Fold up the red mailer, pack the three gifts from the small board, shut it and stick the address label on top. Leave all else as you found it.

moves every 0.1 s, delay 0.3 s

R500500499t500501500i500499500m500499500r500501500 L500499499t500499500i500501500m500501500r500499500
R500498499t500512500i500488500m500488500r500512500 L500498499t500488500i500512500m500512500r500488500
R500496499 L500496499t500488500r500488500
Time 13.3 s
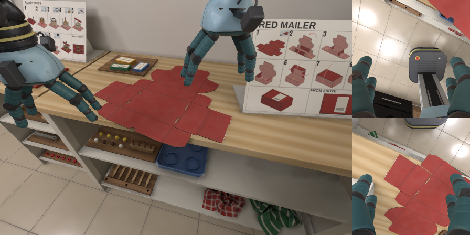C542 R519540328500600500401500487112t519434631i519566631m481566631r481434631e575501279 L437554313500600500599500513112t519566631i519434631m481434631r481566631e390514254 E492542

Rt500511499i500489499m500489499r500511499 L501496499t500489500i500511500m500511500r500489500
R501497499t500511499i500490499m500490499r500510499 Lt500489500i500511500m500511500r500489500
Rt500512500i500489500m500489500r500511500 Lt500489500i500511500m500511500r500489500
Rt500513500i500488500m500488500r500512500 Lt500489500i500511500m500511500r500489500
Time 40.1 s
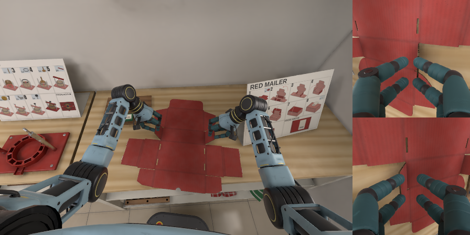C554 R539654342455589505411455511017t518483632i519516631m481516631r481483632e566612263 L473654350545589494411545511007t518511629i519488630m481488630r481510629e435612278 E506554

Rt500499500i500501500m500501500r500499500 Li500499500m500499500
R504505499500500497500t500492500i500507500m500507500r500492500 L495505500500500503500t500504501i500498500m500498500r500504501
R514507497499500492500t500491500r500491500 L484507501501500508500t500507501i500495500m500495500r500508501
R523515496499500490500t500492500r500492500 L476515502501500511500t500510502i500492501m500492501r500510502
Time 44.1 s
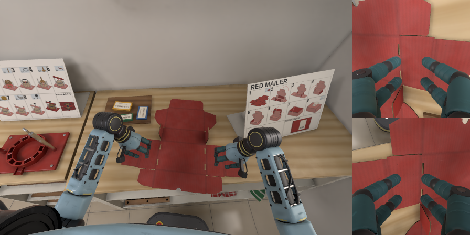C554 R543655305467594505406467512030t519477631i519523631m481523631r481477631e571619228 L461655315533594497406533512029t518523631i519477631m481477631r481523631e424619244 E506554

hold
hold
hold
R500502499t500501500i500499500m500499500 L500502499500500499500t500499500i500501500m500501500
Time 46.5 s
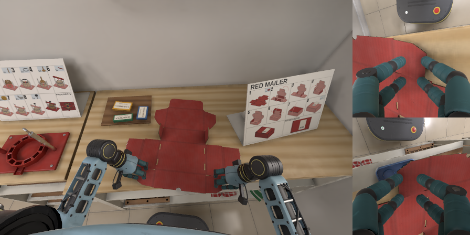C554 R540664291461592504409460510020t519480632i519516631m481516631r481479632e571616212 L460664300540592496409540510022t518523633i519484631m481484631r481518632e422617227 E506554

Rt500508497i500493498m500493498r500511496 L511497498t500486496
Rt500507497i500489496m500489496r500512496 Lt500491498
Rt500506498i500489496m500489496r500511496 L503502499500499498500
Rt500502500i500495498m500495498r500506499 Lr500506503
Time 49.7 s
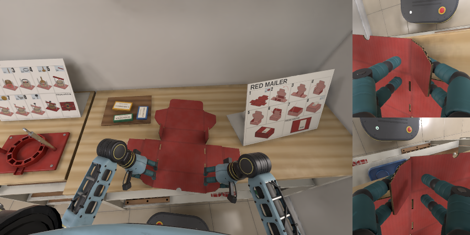C554 R531662292460592504409460510030t519476631i519523631m481523631r481476631e567618214 L470662299540591496409540510030t518523631i519477631m481477631r481524631e426618228 E506554

R472516502 L529516496r500499500
R477520502 L523520497
R485518500t500502499 L515518497
Lr500498500
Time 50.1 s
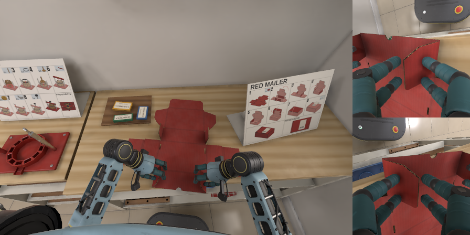C554 R520660293451587505413451509031t518476631i519523631m481523631r481476631e562619215 L481660297549587494413549510030t518524631i519477631m481477631r481524631e431619228 E506554

Rr500499500
Rt500499500r500499500
R500487499500500498500 L500487499500500503500
R502465499499500493500e496502507 L498465500501500507500r500501500e504502505
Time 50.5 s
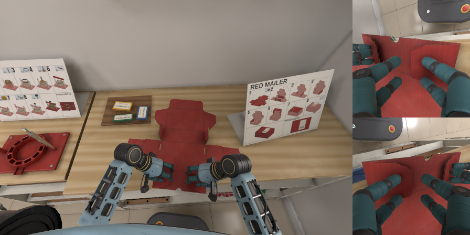C554 R514665293451587505414450509029t518478631i519523631m481523631r481478631e560619216 L487665297550587495414550509030t518523631i519477631m481477631r481523631e433619228 E506554

R514449499498500487500e500503512 L486449501501500513500t500501500e501502511
R529445497498500482500r500499500e506503517 L470445503502500517500e495503516
R534456496498500483500 L466456503502500517500
R526473496 L474473502
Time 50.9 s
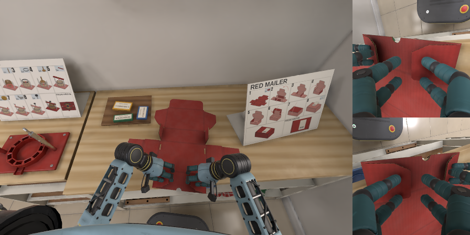C554 R514662293452588505413452509029t518477631i519523631m481523631r481477631e560619217 L487662297547588495413548510029t518523631i519477631m481477631r481522631e434619228 E506554

hold
hold
hold
hold
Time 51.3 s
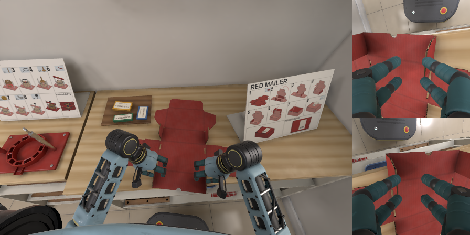C554 R523648293467594504406467510030t518477631i519523631m481523631r481476631e562620221 L478648298533594497406533511030t518523631i519477631m481477631r481523631e432620232 E506554

hold
hold
R498500502500500498500t500498500i500502500m500502500r500499500 L499500498500500502500t500501500i500498500m500499500r500502500
R491502511499500492500t500493500i500507500m500507500r500494500 L497502492500500508500t500507500i500493500m500493500r500507500
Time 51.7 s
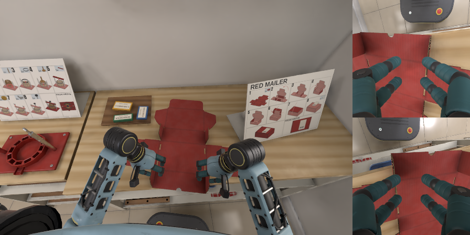C554 R524647292469595503406469510030t518477631i519523631m481523631r481476631e562620221 L477647298531595497406531511030t518523631i519477631m481477631r481523631e432620233 E506554

R481504522498500485500r500494500 L494505485501500515500
R473508532498500480500r500495500 L491507480502500521500
R469511538498500477500 L490509478503500523500
R470521542499500480500 L491514482502500520500
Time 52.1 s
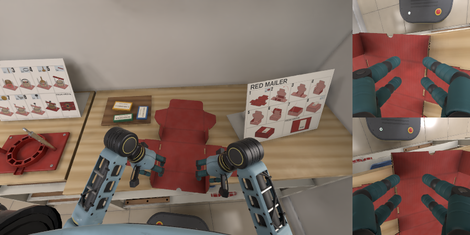C554 R524647293471596503405471510034t518474631i519525631m481525631r481475631e562620223 L477647297529596497405529511034t518526631i519475631m481475631r481525631e431620233 E506554

R473533543500500485500 L494520486502500514500
R477544542 L497526492501500508500
R482549538501500496500 L499527495
R488542527 L500521497
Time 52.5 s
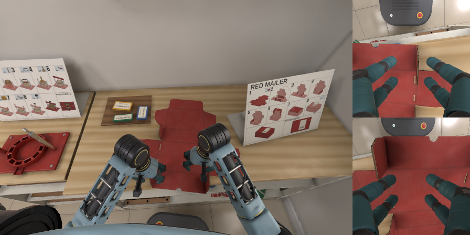C554 R516651304492600500401492511043t518470631i519530631m481530631r481470631e555620240 L474650291507600499401507511044t518530631i519470631m481470631r481530631e428619232 E506554

R494531515
R497521506
R499516501
R500511499 L500500499
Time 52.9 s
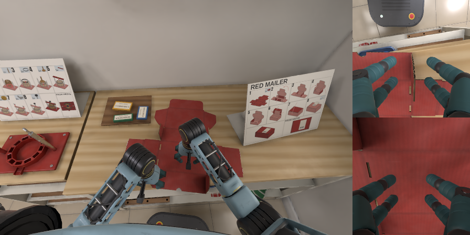C554 R510665316501600499401501511043t518470631i519530631m481530631r481470631e549617252 L473658290500600500401500511044t518530631i519470631m481470631r481530631e426619231 E506554

hold
Ri500501501
Rt501500501
Rm500502501
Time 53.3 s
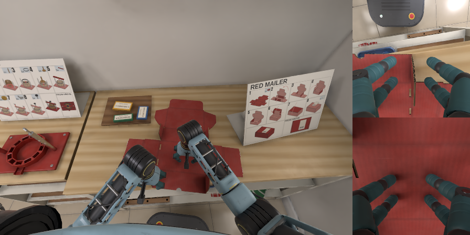C554 R509670318500600501401500510043t518470631i519529630m481529631r481470631e548617253 L473659290500600500401500511044t518530631i519470631m481470631r481530631e426618231 E506554

Ri500502501
hold
Ri500502501
Rm500503501 L501500501
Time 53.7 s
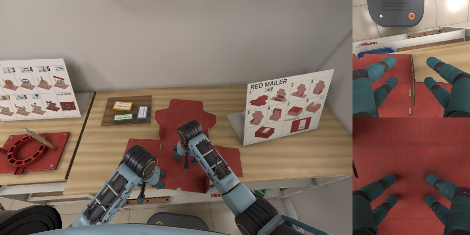C554 R509669319500600500401500510043t518470631i519529631m481529631r481470631e548617254 L472659290500600500401500511044t518530631i519470631m481470631r481530631e426618231 E506554

L501500502
Rr500501501
Ri500503501
Rm500504501
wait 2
Rt500499501 Lm500510501r500491501
Lm500512499r500488499
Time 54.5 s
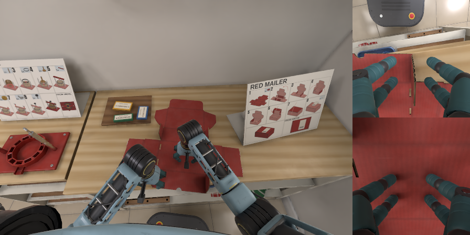C554 R509669319500600501401500510043t519470631i519530631m481529631r481470631e548617254 L473659290500600500401500511044t518530631i519470631m481470631r481530631e426619232 E506554

Ri500503502m500504501 Lm500513498r500488498
Lm500513497r500487497
Lm500512498r500488498
Lm500511498r500489498
Ri500504501 Lm500511497r500490498
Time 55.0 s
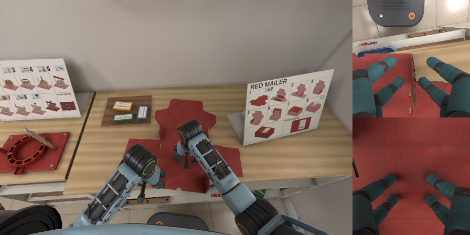C554 R509669319500600500401500510043t519470631i519529631m481530631r481470632e548617254 L473659290500600500401500511044t518530631i519470631m481482630r481518630e426619232 E506554

Rt500499500m500503500r500500499 Lr500492498
Lm500511496r500489496
Lm500512495r500488495
Lm500513494r500487494
Rt501498500 Lm500514492r500486492
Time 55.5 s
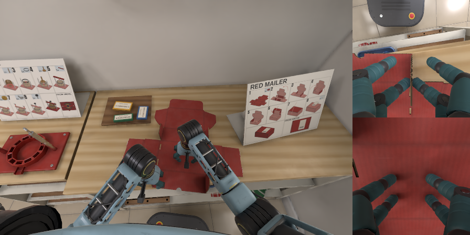C554 R508669319500600500401500510043t519470631i519529631m481531631r481470631e548617254 L473659290500600500401500511044t518530631i519470631m481493629r481508629e426619232 E506554

Ri500505500m500502500
hold
Rt500499501i500505501 L500499501
Ri500505501 L501497504
Rr500500501 L501494508
Ri500506501 L502491515e510503512
Rm500501501 L502489521
Rt500498501 L503490526
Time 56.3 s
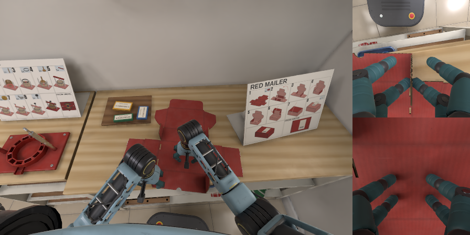C554 R509669319500600500401500510043t519470631i519529631m481531631r481470631e548617254 L473659291500600500401500511044t518530631i519470631m481494629r481507629e426619232 E506554

L504492529
Ri500505502 L503496531
L504499532
Rr500499500 L504504531
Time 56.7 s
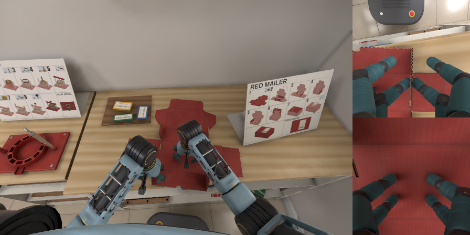C554 R509669319500600501401500510044t519470631i519530631m481531631r481470631e548617254 L473656296500600500401500511044t518530631i519470631m481494629r481507629e429620236 E506554

Rm500500501 L503508530
Ri500505501 L503512529
Rm500501500 L503516527
Rm500500499 L503519524
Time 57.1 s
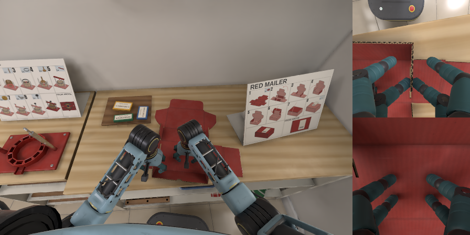C554 R509669319500600500401500511044t519470631i519530631m481531631r481470631e548617254 L474656305500600500401500511044t518530631i519470631m481494629r481507629e432621244 E506554

L502521521
L501517514
hold
hold
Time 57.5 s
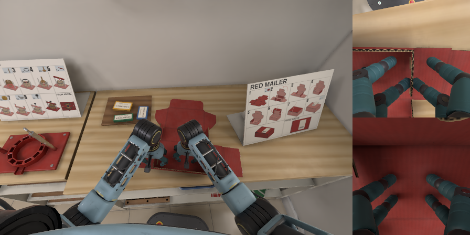C554 R508669319500600500401500511044t519470631i519530631m481531631r481470631e548617254 L475661313500600500401500511044t518530631i519470631m481494628r481507629e434621250 E506554

hold
hold
Rt500497501 Lm500504499r500495499
Rr500501500 L500499502m500501500r500498500
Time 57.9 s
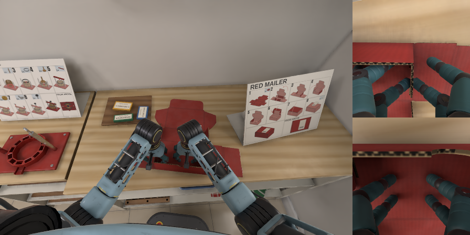C554 R509669319500600500401500511044t519470631i519530631m481530631r481470631e548617254 L475663316500600500401500511044t518530631i519470631m481494628r481507628e435620252 E506554

L500483501t500501500i500499500m500499500r500501500
Rt500497500 L500464501t500504500i500496500m500497500r500503500e507500507
L502449506t500505500i500495500m500496500r500504500e500497522
L504447515t500501500i500499500m500492500r500508500e474486551
Ri500505501 L504460530t500496500i500502500m500482501r500517501e470479564
L503478546t500496500m500483502r500516502e481476564
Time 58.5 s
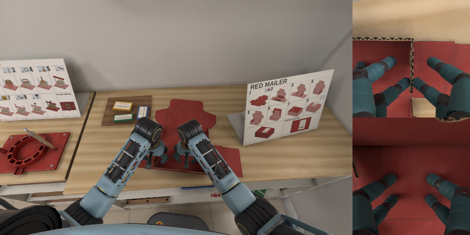C554 R509669319500600500401500511044t519470631i519530631m481530631r481470631e548617254 L475660316501600500401500511046t518532631i519469631m481492629r481509629e435620253 E506554

L503494556r500512501
L505504561m500493501
Rr500501500 L506512561r500503500
L506518557
